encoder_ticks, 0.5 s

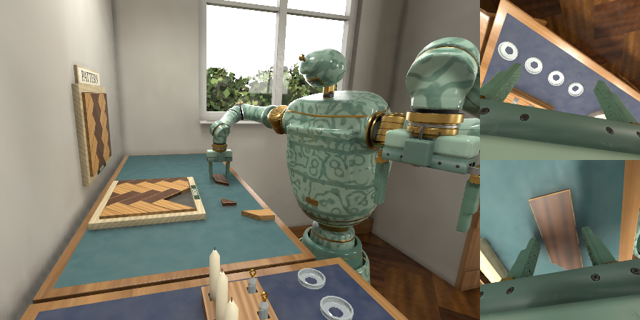R joints 62 98 -64 136 -124 90 124, 333 -395 25, 0 0 -100, -94 34 0, 64. L joints 120 73 -86 94 152 -142 78, 482 456 214, -1 0 -100, 0 100 0, 110. Torso joints 212. Base. Camera 949 612 378, -57 -79 -23, -81 58 3
2759,3161,1316,3600,632,3070,3462,64,3413,2876,1074,3115,3774,434,2934,110,212,0,0,2048

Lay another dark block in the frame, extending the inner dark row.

2762,3163,1325,3603,634,3083,3458,39,3413,2876,1074,3115,3774,434,2934,110,212,0,0,2048
